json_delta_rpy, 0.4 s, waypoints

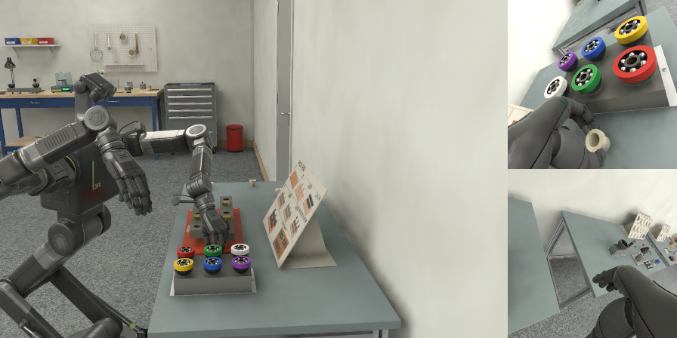R 474 -432 320, 0 0 -100, 88 -47 -1, 96, tips 15 -12 123, 21 106 124, 4 106 125, -13 107 122, -28 104 102. L 544 -88 40, 0 0 -100, -78 63 0, 27, tips 16 -27 124, 24 -68 125, 6 -68 125, -10 -40 61, -21 -39 56. Base. Camera 1073 -1406 706, -27 93 -26, 96 28 -1

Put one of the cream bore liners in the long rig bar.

{"right": {"position": {"x": -0.3, "y": 0.0, "z": 0.2}, "rotation": {"roll": -0.1, "pitch": 0.0, "yaw": 0.0}}, "left": {"position": {"x": 1.3, "y": 11.0, "z": 66.7}, "rotation": {"roll": 0.1, "pitch": -0.3, "yaw": 8.0}, "grip": 0.12, "thumb": {"thumb_x": 0.0, "thumb_y": -10.1, "thumb_z": -2.0}, "index": {"index_x": -1.0, "index_y": 4.9, "index_z": -1.0}, "middle": {"middle_x": 0.0, "middle_y": 6.9, "middle_z": -2.0}, "ring": {"ring_x": 0.0, "ring_y": 0.0, "ring_z": -3.0}, "little": {"little_x": -0.2, "little_y": -0.5, "little_z": -3.2}}, "base": {"forward": -0.1, "left": 0.0, "turn_left": 0.0}}
